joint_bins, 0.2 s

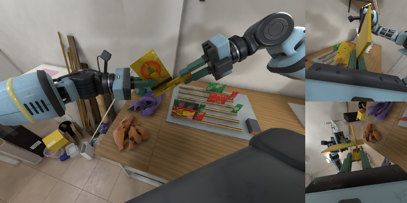R joints 100 79 -56 122 127 -58 53, 433 -226 305, 22 81 -55, -12 -54 -84, 25. L joints 118 21 -100 91 10 33 -102, 474 -133 280, -21 -98 -5, -98 21 1, 3. Torso joints 405. Base. Camera 189 -27 510, 64 -23 -73, -34 -94 0

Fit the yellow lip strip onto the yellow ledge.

128 128 128 129 127 129 129 0 128 128 128 128 128 128 128 1 128 128 128 128
